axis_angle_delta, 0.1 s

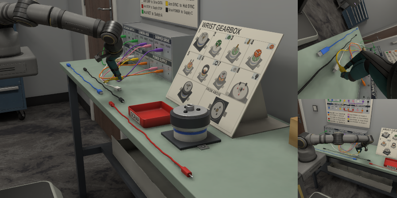R 440 -319 860, 31 0 -95, -2 100 0, 2, tips 10 27 105, 13 46 106, 6 38 53. Base. Camera 7 -1733 1224, 35 89 -30, 93 -38 -4

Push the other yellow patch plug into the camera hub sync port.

position: -0.8 3.8 0.0; gripper: 0.0; thumb: 0.2 1.3 -0.4; index: 0.2 -1.3 -0.6; middle: 0.0 0.0 0.0
base: 0.0 0.0 0.0
